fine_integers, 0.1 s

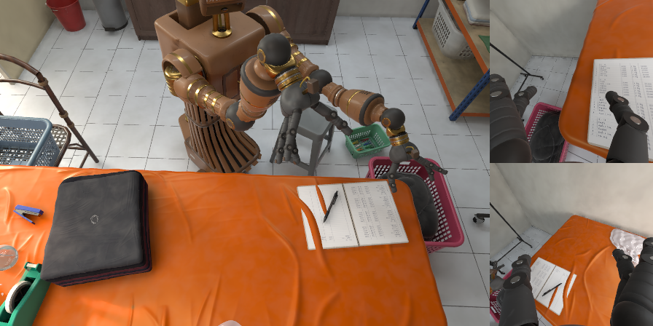R 737 -272 1302, 85 -16 -50, -18 -98 0, 126, tips 0 -76 145, 23 103 129, 0 74 146, -23 103 129. L 936 103 921, 77 -24 -59, -49 -82 -30, 111, tips 0 66 145, 23 -100 131, 0 -63 147, -23 -103 129. Camera 929 -683 1878, -39 36 -84, 68 74 0
73699,-27178,130186,26317,-2357,15220,12610,0,-7602,14513,2303,10260,12896,0,7376,14632,-2303,10267,12890,93598,10291,92058,-26067,9308,-14037,11121,0,6562,14497,2303,-10037,13121,0,-6329,14692,-2303,-10262,12899

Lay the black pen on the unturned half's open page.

73739,-27161,130159,26323,-2360,15210,12610,0,-7594,14519,2303,10201,12965,0,7369,14638,-2303,10256,12883,95822,14120,90287,-25532,7130,-15474,11163,0,6606,14489,2303,-10311,12858,0,-6361,14685,-2303,-10304,12855
